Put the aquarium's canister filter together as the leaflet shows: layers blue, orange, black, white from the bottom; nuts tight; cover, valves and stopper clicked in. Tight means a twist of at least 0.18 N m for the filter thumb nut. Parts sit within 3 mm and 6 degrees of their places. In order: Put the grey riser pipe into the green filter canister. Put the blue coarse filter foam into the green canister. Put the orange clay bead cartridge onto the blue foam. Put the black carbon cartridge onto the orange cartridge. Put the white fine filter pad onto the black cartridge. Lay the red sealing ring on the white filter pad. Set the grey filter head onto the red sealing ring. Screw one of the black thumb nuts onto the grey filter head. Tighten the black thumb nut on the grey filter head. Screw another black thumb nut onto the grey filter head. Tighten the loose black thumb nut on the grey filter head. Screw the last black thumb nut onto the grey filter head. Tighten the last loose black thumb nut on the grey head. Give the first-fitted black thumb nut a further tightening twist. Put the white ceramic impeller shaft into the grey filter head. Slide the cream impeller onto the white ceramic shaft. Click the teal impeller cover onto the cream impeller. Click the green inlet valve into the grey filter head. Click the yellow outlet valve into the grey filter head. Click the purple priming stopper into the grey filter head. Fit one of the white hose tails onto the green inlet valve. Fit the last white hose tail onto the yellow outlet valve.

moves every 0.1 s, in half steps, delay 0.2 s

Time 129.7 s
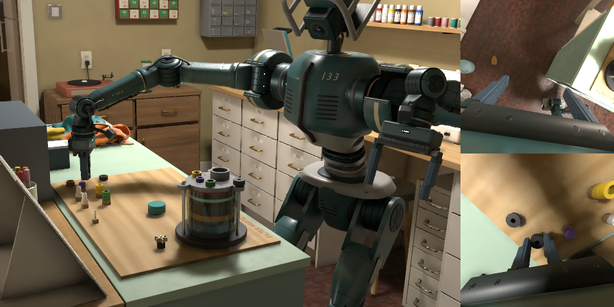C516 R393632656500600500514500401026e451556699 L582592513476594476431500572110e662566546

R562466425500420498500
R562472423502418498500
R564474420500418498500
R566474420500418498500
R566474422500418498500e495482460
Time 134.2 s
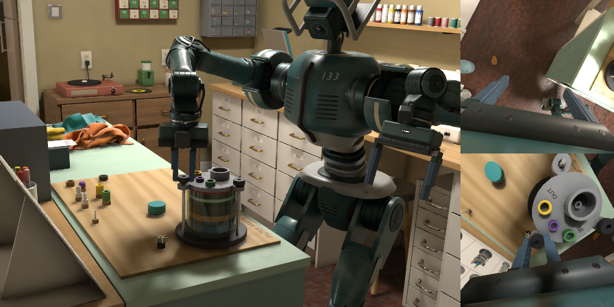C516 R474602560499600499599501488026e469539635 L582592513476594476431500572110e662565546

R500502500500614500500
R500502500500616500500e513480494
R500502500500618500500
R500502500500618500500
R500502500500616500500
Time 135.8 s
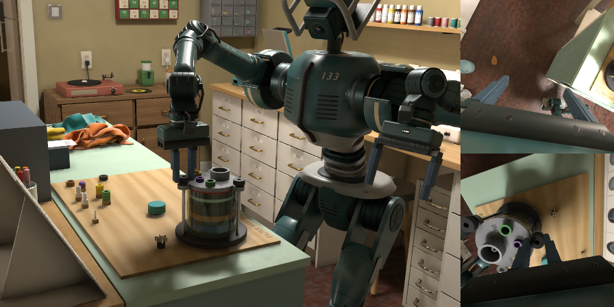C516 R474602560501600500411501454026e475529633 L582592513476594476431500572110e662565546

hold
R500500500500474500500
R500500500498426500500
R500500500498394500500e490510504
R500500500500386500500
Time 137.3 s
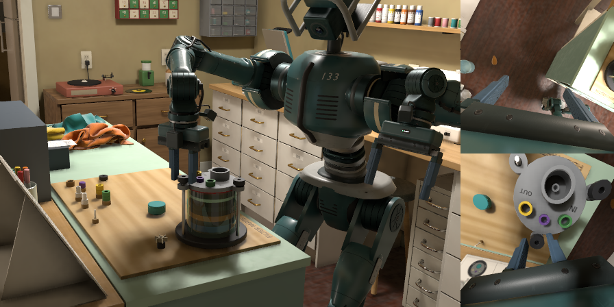C516 R474602560501600500595499470037e468540635 L582592513476594476431500572110e662566546

R500500500500382500500
R500502500500382500500
R500500500500384498500
R500500500500382500500
R500500500500382500500
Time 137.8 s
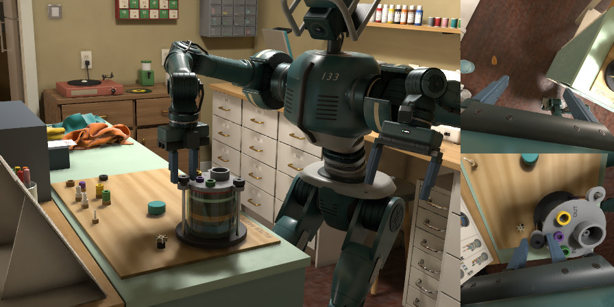C516 R474602560500600499569500573037e467544635 L582592513476594476431500572110e662566546

R500500500500384500500e498506500
R500502500500394500500
R500500500500414500500
R500500500500444500481
R500500500500476500500
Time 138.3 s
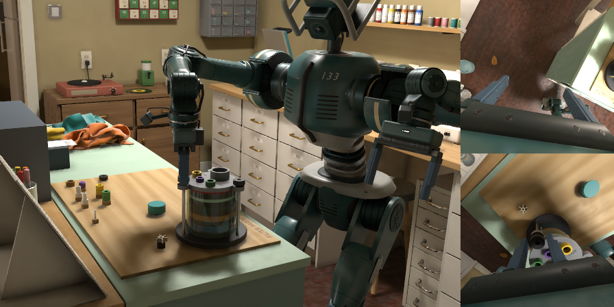C516 R474603560500600499470501596037e466546635 L582592513476594476431500572110e662565546

hold
hold
R500500500500526500500
R500500500500574500491
R500500500500606500500
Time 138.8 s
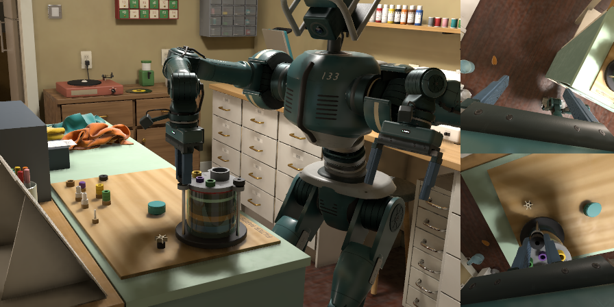C516 R474602560500600499454501589026e466546635 L582592513476594476431500572110e662565546

R500500500500616500500e504484499
R500500500500616500500
R500500500500616500500
R500500498500616500500
R500500498500616500500
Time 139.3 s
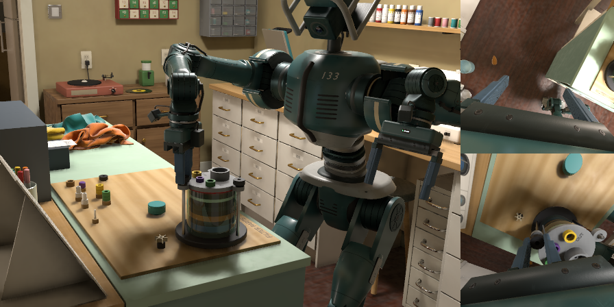C516 R474603561500600499544500590026e467544635 L582592513476594476431500572110e662565546

R500500498500616500500e508482499
R500500498500616500500
R500500498500618500500
R500500498500618500500
R500500498502618500500
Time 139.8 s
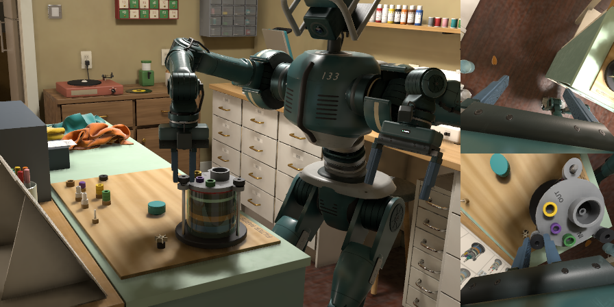C516 R474603561501600499600500502026e468540635 L582592513476594476431500572110e662566546

R500500498502616500500
R500500498500618500500
R500500498500616500500e512478498
R500500500500616500500
R500500500500616502500
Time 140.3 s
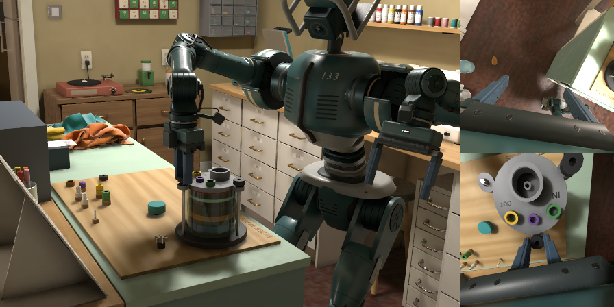C516 R474603561501600499535499406026e471535634 L582592513476594476431500572110e662565546

R500500500502616500500
R500500500502618500500
R500500500502608500500
R500500500502596500500
R500500500502568500500
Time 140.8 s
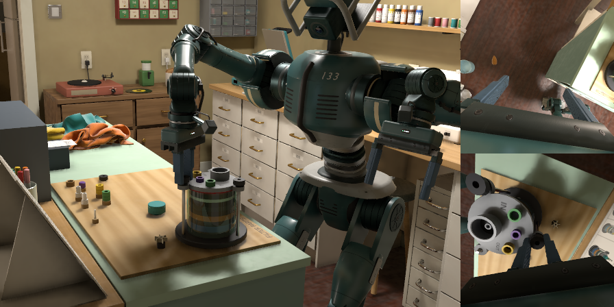C516 R474603560501600499440500420026e473532634 L582592513476594476431500572110e662565546

R500500500502532500500
hold
hold
R500500500500500500511
hold
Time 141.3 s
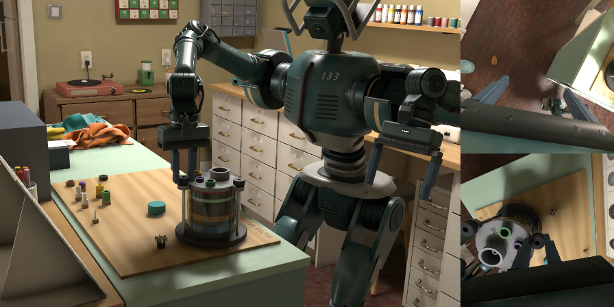C516 R474603560500600499409500459026e475529633 L582592513476594476431500572110e662565546

hold
hold
R500500500500492500500
R500500500500450500500
R500500500500406500500
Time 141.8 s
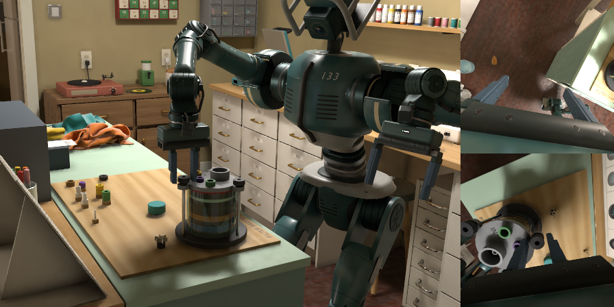C516 R474603560500600499409500459037e475529633 L582592513476594476431500572110e662565546

R500500500500388500500e490514502
R500500500500384500500
R500500500500386500500
R500502500500384500500
R500500500500382500500
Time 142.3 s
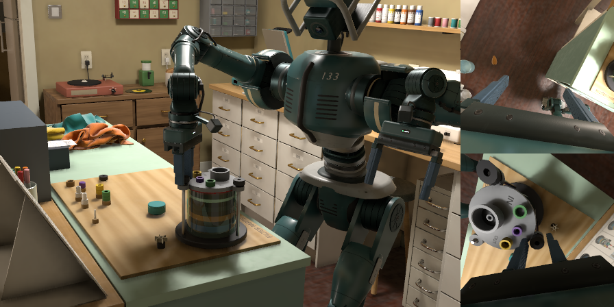C516 R474603560500600499487500401037e472534634 L582592513476594476431500572110e662565546

R500500500500384500500
R500500500500384498500
R498502500500384500500
R498500500498384500500
R500500500500382500500e495510505
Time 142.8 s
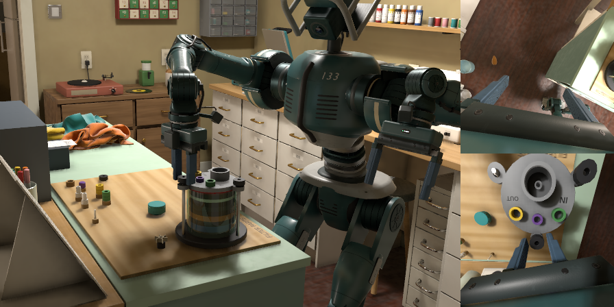C516 R474603560501600500577499436037e469538635 L582592513476594476431500572110e662565546

R500500500500384500500
R502500500500384500500
R502500500500384498500
R500500500500382498500
R498500500500384500500
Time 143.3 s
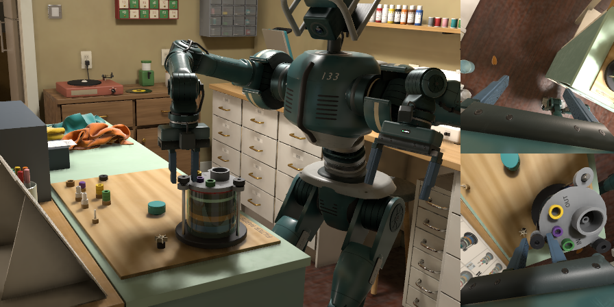C516 R474603560501600499586500551037e467543635 L582592513476594476431500572110e662566546

R500500500500386500500
R500500500498384500500e498504498
R500502500500386500500
R500500500500404500500
R500500500500428500481
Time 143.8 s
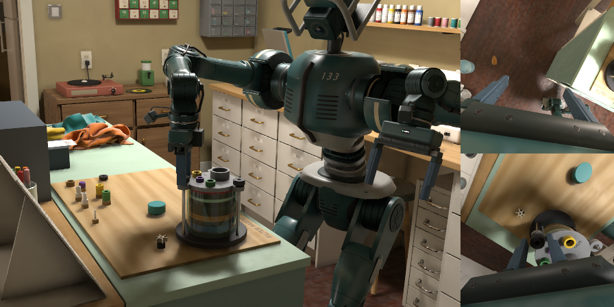C516 R474603560500600499493501600037e466545635 L582592513476594476431500572110e662566546

R500500500500460500500
hold
hold
R500500500500508500500
R500500500500550500491
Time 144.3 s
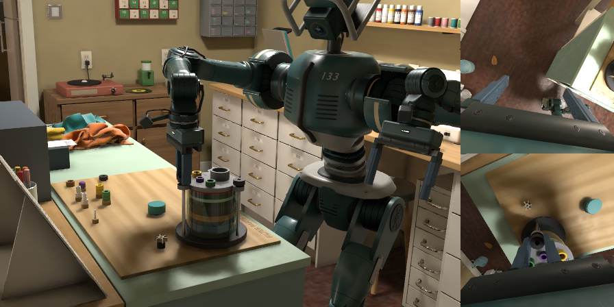C516 R474603561500600499459501591026e466546635 L582592513476594476431500572110e662566546

R500500500500594500500
R500500500500612500500
R500500500500618500500e504484499
R500500500500618500500
R500500500500614500500
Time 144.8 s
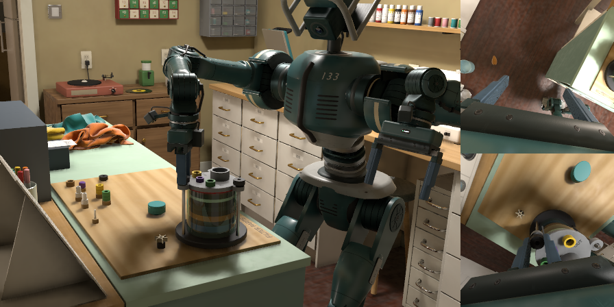C516 R474603561500600499539500592026e467544635 L582592513476594476431500572110e662565546

R500500500500618500500
R500500500500616500500
R500500498500616500500e508484497
R500500498502616500500
R500500500502618500500
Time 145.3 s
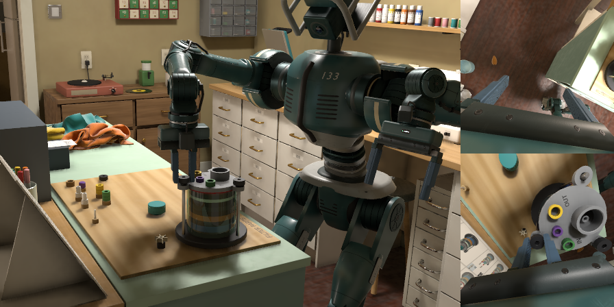C516 R474603561501600499598500518026e467542635 L582592513476594476431500572110e662565546

R500500500500618500500
R500500500500616500500
R500500500500616500500e511480494
R500500500500616500500
R500500500502616500500
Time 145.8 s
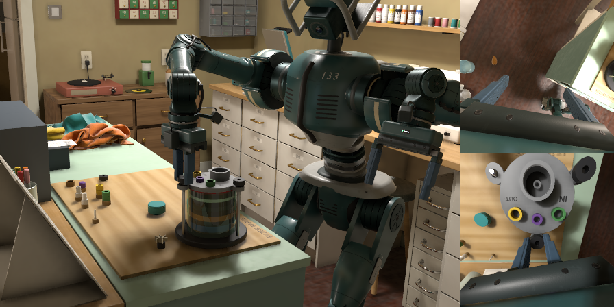C516 R474603560501600499550499413026e470537635 L582592513476594476431500572110e662565546

R500500500502616500500
R500500500502616500500
R500500500502616500500
R500500500502612500500
R500500500502596500500
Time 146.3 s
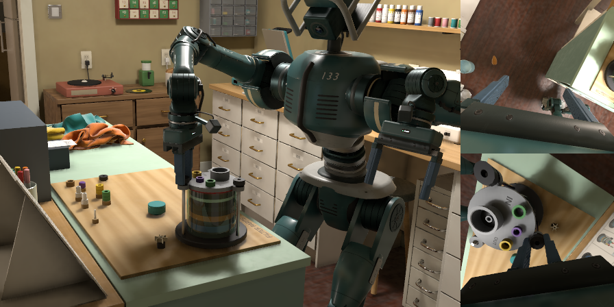C516 R474603560501600499454499411026e472533634 L582592513476594476431500572110e662565546

R500500500502572500500e515484493
R500500500502542500500
R500500500502514500500
hold
hold
